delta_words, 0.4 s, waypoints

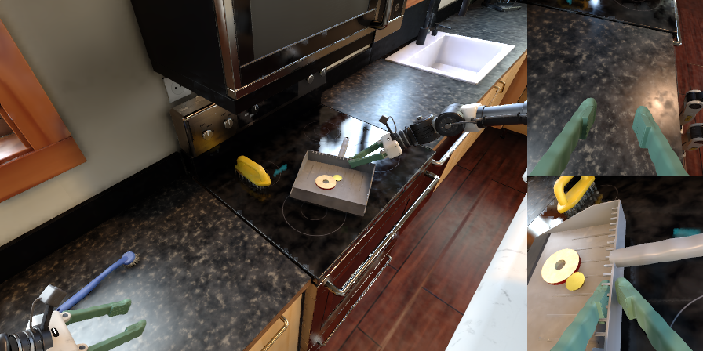R 286 702 801, -82 57 7, 21 18 96, 2. L -305 605 235, 51 67 54, 72 0 -69, 46. Camera 759, -4 68 73, 100 5 0

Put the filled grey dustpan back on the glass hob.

R right 50 down 1 away 88 cw 6 close 2
